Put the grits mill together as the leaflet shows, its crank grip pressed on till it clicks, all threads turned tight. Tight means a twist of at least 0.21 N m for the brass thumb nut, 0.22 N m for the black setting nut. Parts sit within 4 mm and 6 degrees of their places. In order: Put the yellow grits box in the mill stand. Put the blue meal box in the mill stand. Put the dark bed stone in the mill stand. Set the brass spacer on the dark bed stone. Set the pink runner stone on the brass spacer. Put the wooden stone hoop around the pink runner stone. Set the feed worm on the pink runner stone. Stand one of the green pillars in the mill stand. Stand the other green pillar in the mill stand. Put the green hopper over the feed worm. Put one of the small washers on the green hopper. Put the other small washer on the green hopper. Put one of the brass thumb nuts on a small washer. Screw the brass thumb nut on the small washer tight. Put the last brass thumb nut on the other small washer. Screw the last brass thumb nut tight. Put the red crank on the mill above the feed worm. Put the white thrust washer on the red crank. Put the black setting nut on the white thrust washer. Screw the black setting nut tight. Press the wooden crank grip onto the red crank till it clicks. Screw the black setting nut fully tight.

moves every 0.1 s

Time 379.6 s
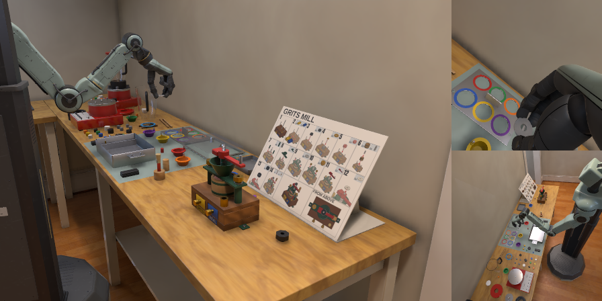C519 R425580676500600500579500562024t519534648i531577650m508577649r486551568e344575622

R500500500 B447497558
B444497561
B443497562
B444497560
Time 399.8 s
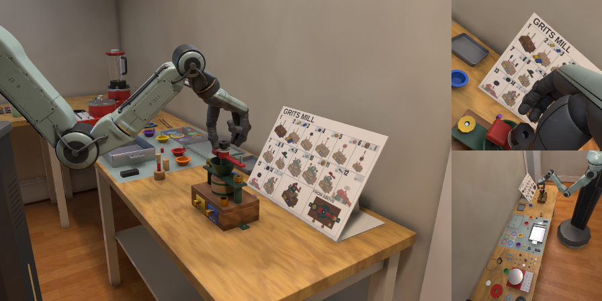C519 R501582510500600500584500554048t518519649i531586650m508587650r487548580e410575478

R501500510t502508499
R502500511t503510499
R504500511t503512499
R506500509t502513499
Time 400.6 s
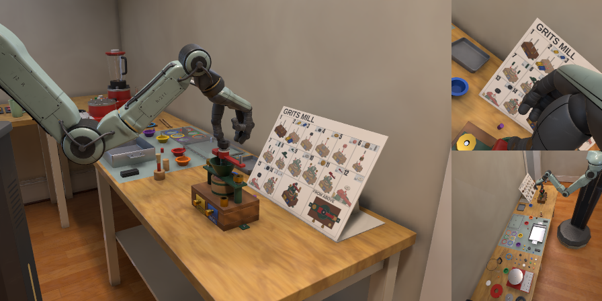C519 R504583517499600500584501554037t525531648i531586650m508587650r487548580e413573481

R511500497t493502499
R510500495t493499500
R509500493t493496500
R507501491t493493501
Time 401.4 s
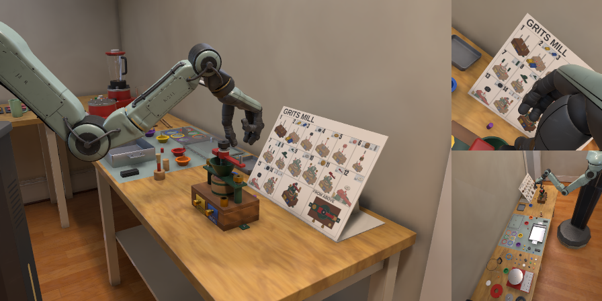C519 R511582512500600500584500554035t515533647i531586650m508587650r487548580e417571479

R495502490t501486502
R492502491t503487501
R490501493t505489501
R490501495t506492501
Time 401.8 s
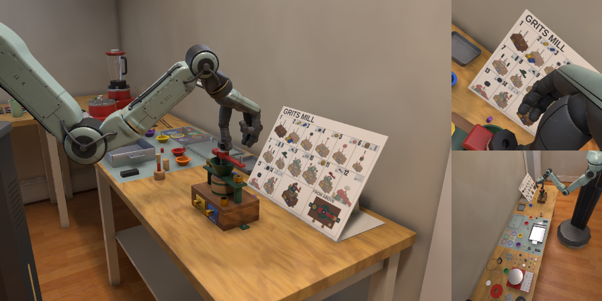C519 R509583508500600500584500554046t514521649i531586650m508587650r487548580e415572477

R490501498t507496501
R490500500t507499500
R490500502t506502500
R490500504t505504500
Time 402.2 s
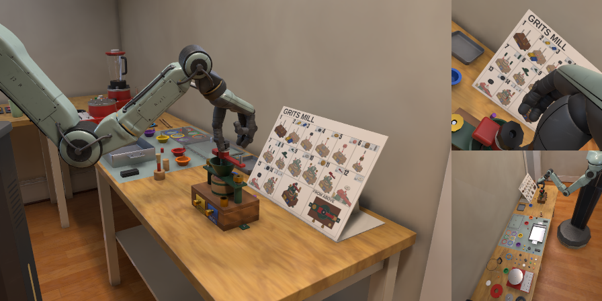C519 R505583507500600500584500555050t518518649i531586650m508587650r487548580e412574477

R491500507t505505500
R492500508t505506500
R494500510t505507500
R497500511t504508499
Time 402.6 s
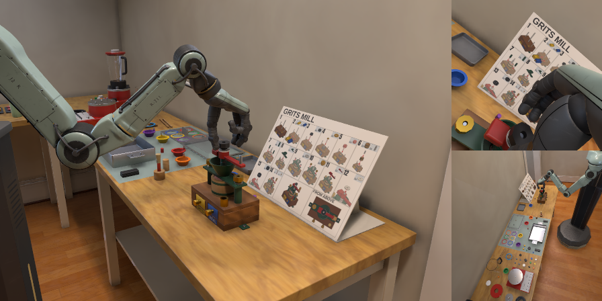C519 R501583510500600500584500555049t521519649i531586650m508587650r487548580e410575478

R499500511t503509499
R502500511t501510499
R505500510t500510499
R506500508t499511499
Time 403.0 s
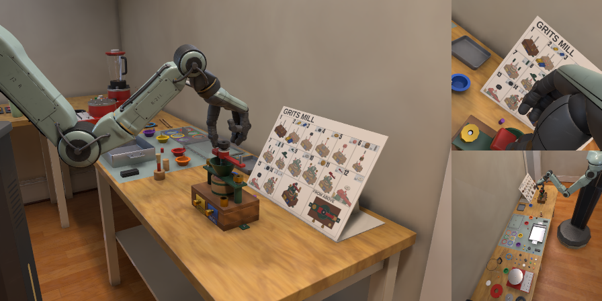C519 R501583514499600500584501554046t524522649i531586650m508587650r487548580e410575480

Rt497511498
Rt496509498
Rt494506499
Rt493504499
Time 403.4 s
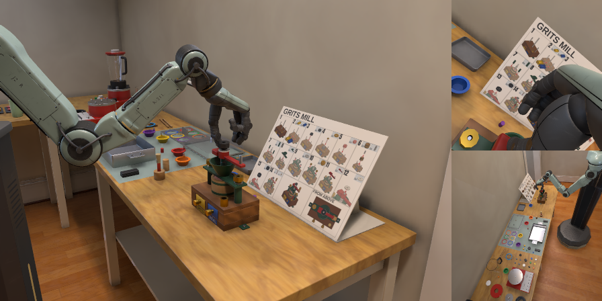C519 R502583516499600500584501554039t525529648i531586650m508587650r487548580e411575480

R502499500t492503499
R506500501t492502499
R509500502t492502499
R511499501t491503499
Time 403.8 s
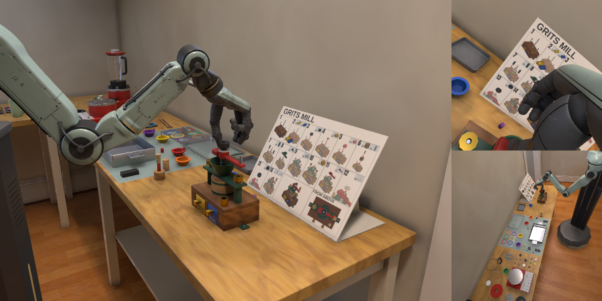C519 R503583517499600500584501554040t523528648i531586650m508587650r487548580e412574481

R512499499t491502500
R512500496t490501500
R510501493t490498500
R508501490t491494500
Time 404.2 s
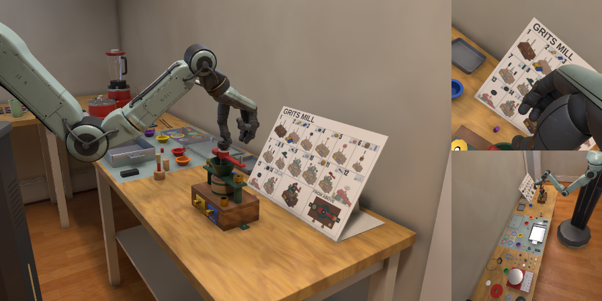C519 R508583517500600500584501554033t519534648i531586650m508587650r487548580e415572481

R506501489t493491500
R504501489t495489501
R501502489t498487501
R499502489t500487502
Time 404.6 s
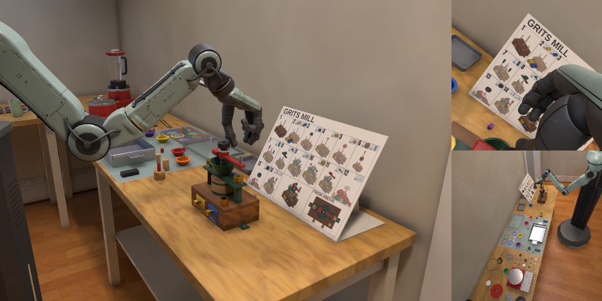C519 R511583513500600500584500554035t513532647i531586650m508587650r487548580e416571479

R497502489t502486502
R494501491t504487502
R492501492t506489501
R491501494t507493501
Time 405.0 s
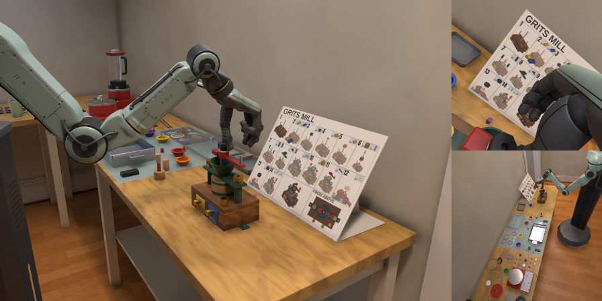C519 R509583509500600500584500555046t513521649i531586650m508587650r487548580e415572477

R490501496t508496501
R490500498t507499500
R489500500t507501500
R489501503t506503500
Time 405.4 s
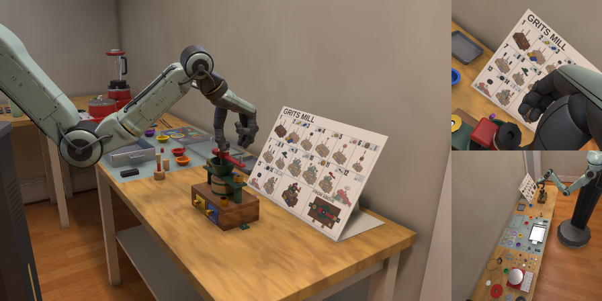C519 R506583507500600500584500555049t518519649i531586650m508587650r487548580e413574476

R490500505t506504500
R492500507t506506500
R493500509t505507500
R495500510t505508500
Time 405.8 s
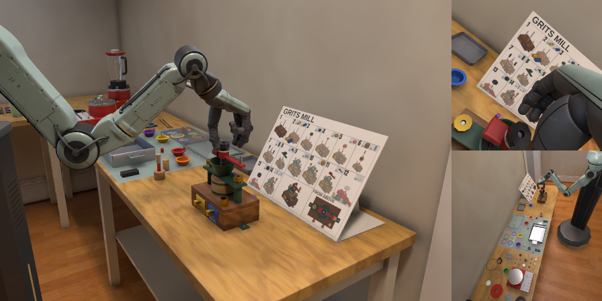C519 R502583509500600500584500555049t520519649i531586650m508587650r487548580e410575477

R497500511t504509499
R500500511t502510499
R502500511t500511499
R505500509t499511499
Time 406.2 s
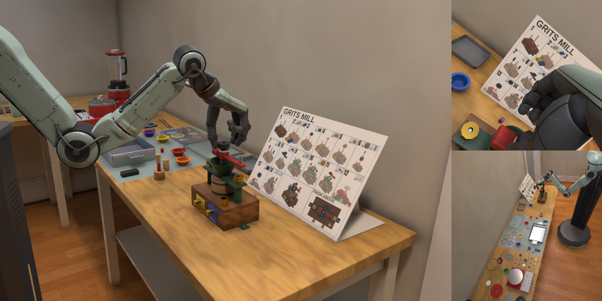C519 R501583513499600500584501554046t524522649i531586650m508587650r487548580e410575479

R507500508t498510499
R508500506t496509498
R510500504t495507498
R511500502t494505499
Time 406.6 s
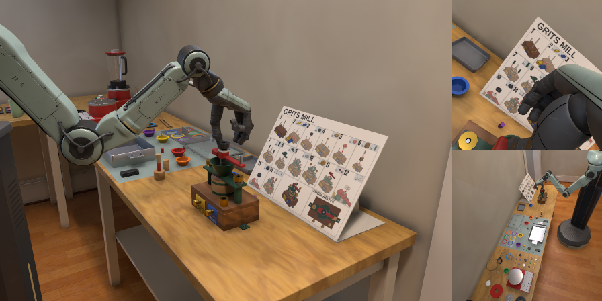C519 R504584517499600500584501554038t525530648i531586650m508587650r487548580e412574481

R511499500t493503499
R510500496t492500500
R509500493t492497500
R508500492t492494501
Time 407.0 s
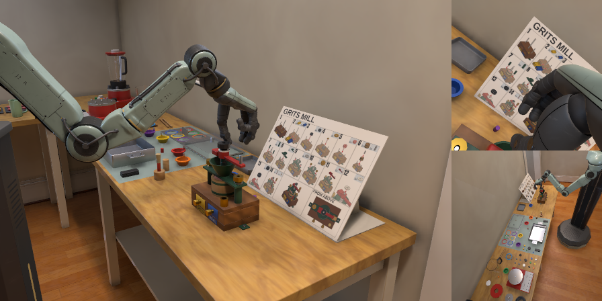C519 R508583516499600500584501554033t522535647i531586650m508587650r487548580e415572481

R506501491t492491501
R504502489t494489501
R502502488t496488501
R499502488t498486502
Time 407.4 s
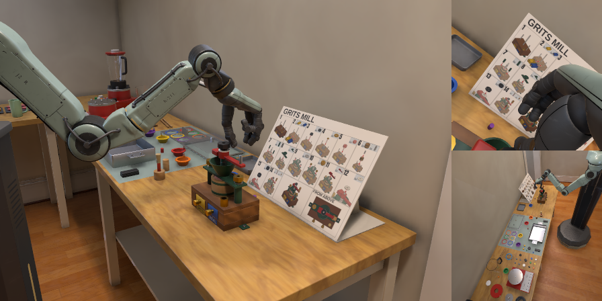C519 R511583513500600500584500554035t515533647i531586650m508587650r487548580e416571479

R496501489t500486502
R493501491t502486502
R492502493t504489501
R491502494t506492501
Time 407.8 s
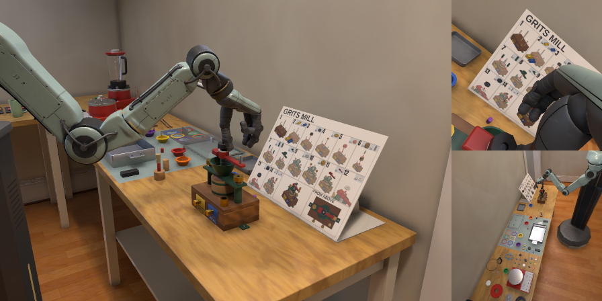C519 R509583509500600500584500554046t513522649i531586650m508587650r487548580e415572477

R490501496t507495501
R489500498t507498501
R489500500t507500500
R490500503t506503500
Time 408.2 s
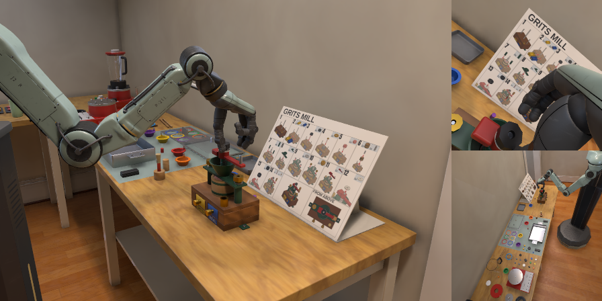C519 R505584507500600500584500555049t518518649i531586650m508587650r487548580e412574476

R490500506t506504500
R491500508t505505500
R493500509t506507500
R495500510t506508499
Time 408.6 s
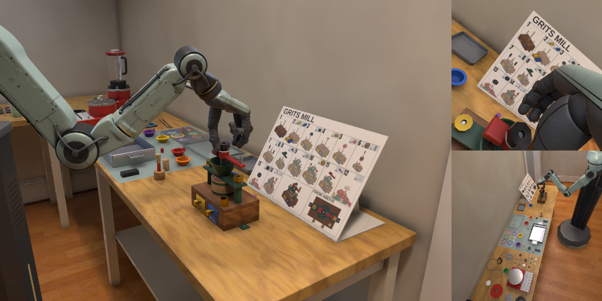C519 R502584509500600500584500555049t518518649i531586650m508587650r487548580e410575477

R497500511t506510499
R501500511t503510499
R503500511t501510499
R505499510t500512499
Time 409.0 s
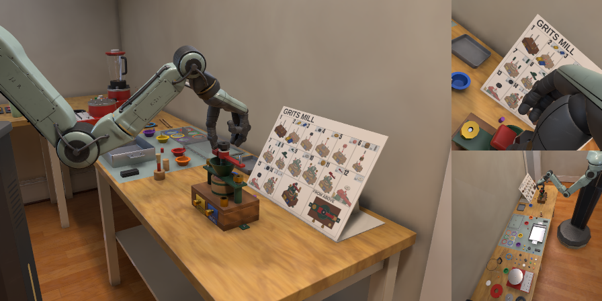C519 R501584513499600500584501555048t523520649i531586650m508587650r487548580e410575479

R507500509t499513498
R509500507t497510498
R510500504t495508499
R511499501t494506499
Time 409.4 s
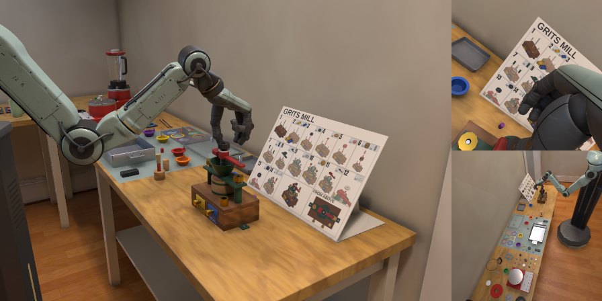C519 R504584517499600500584501554036t525532648i531586650m508587650r487548580e412574481

R510499499t493501500
R506500498t493497500
Rt493495500
Rt492494501
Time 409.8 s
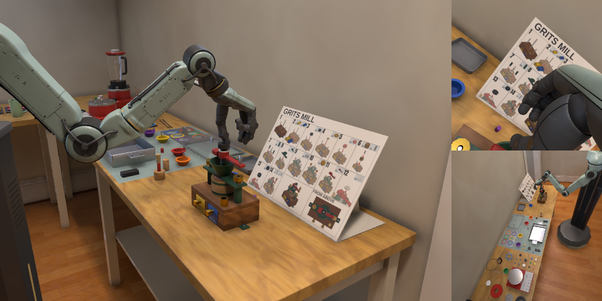C519 R507583517500600500584500554034t523534647i531586650m508587650r487548580e414572481

Rt492492501
R501501496t492491501
R504501494t491489501
R507501492t491488501
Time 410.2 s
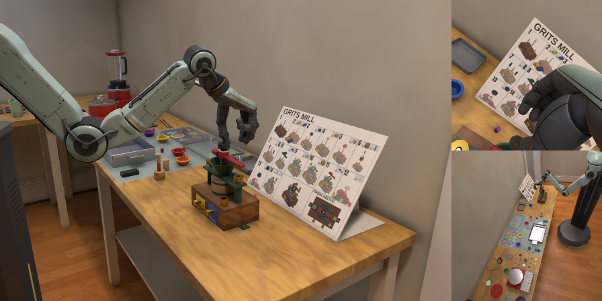C519 R507583517500600500584500554036t523532648i531586650m508587650r487548580e414572481

R508501489t489488500
R506502487t489487500
R503502487t491485500
R500503486t491483501
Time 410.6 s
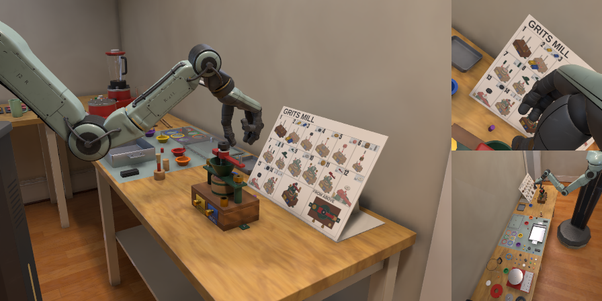C519 R511583514500600500584500554035t518533647i531586650m508587650r487548580e416571480

R498503485t491481501
R495503487t498482501
R493502490t503484501
R492500493t505494501
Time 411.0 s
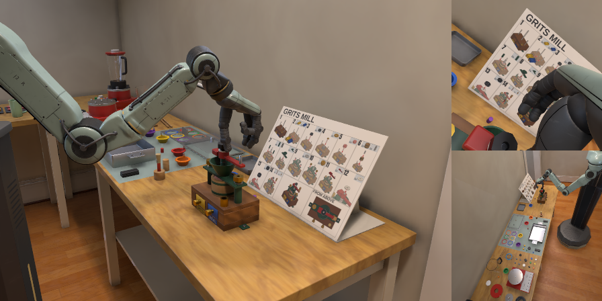C519 R509584509500600500584500554053t512514648i531586650m508587650r487548580e415572478

R492500496t506499501
R492500497t506506501
R491500497t505511500
R491500499t505511500
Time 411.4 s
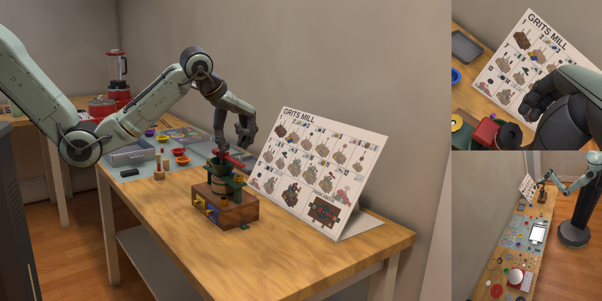C519 R505584507500600500584500554047t516521649i531586650m508587650r487548580e412574477

R491500503t505509499
R491499507t506507500
R491500509t508505500
R491499510t511504500
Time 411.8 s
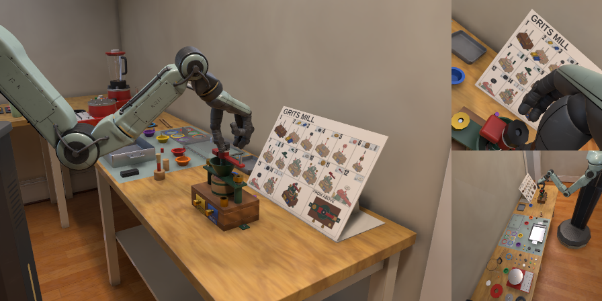C519 R503584508500600500584500554041t510526648i531586650m508587650r487548580e410575477

R489499508t514503500
R487500505t517503500
R491499503500497500500t514505500
R498499499500492500500
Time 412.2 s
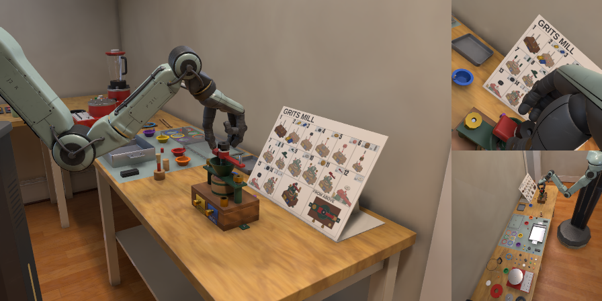C519 R498583510500600500581500558039t527528648i531586650m508587650r487548580e408577477

R502500497500487501500t496499500
R502500497500484501500t492497500
R501499498500483500500
R500499499500483500500t496498500
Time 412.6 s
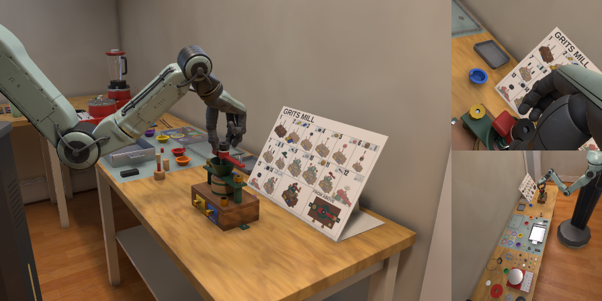C519 R499583508500600499565501576041t520526648i531586650m508587650r487548580e412574475

R500499499500484500500
R501499499500487500500
R500500498500490500500
R500499499501493500500
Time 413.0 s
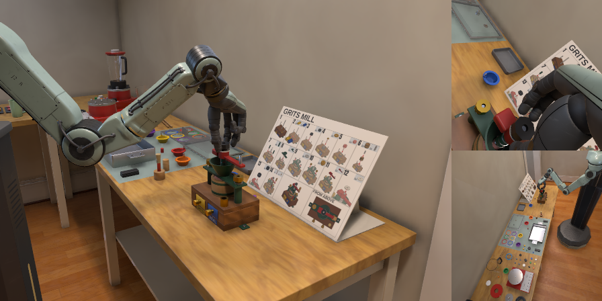C519 R499583508500600499550501587042t520525648i531586650m508587650r487548580e416572474

hold
hold
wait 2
Rt500501500i500498500m500498500
R499500500t500504500i500495500m500495500
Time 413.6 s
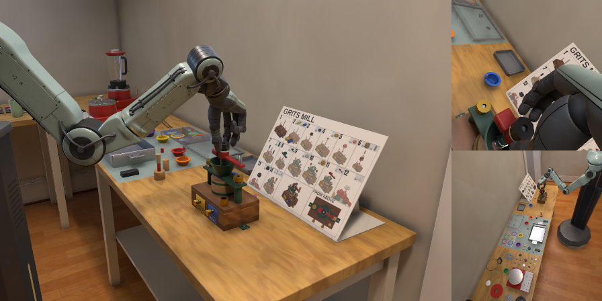C519 R499583508500600500549500587041t520526648i531585650m508586650r487548580e417571473

R499500500500501500500i500495500m500495500
Rt500504500i500495500m500495500
Rt500504500i500495500m500495500
Rt500499500i500495500m500495500
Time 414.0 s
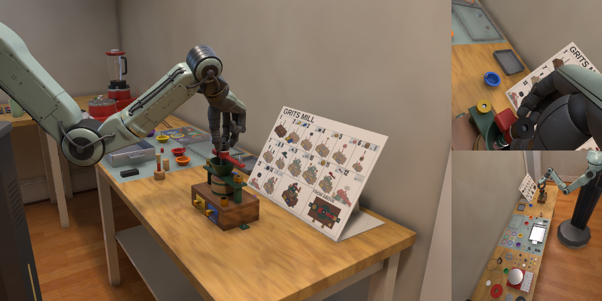C519 R499583508500600500550500587030t520529649i531578650m508579650r487548580e416572473

R500500500t500498500i500494500m500495500
R500500500500501500500i500499500m500498500
Rt501510498i499496498m500496498r500500499
R499500499500502500500t501521496i498492497m500493497r500500496
